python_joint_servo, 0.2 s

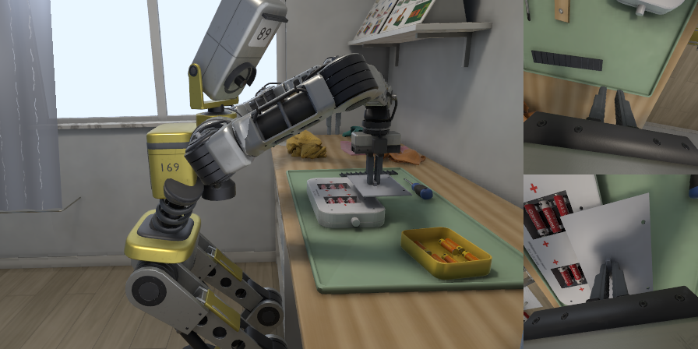R joints 121 17 -112 91 120 -79 -24, 436 -40 94, 0 0 -100, 100 -1 0, 7. L joints 109 63 -82 103 105 -112 -47, 400 308 164, 0 0 -100, -100 1 0, 16. Torso joints 232. Base. Camera 136 -999 383, 1 96 -27, 100 -2 -2
right.servo_j([2.112, 0.296, -1.957, 1.594, 2.089, -1.376, -0.416])
right.gripper.move(0.007)
left.servo_j([1.907, 1.093, -1.434, 1.791, 1.833, -1.955, -0.820])
left.gripper.move(0.016)
torso.move(0.232)
base.move(0.000, 0.000, 0.000)

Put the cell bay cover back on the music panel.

right.servo_j([2.156, 0.267, -1.920, 1.750, 2.113, -1.328, -0.246])
right.gripper.move(0.000)
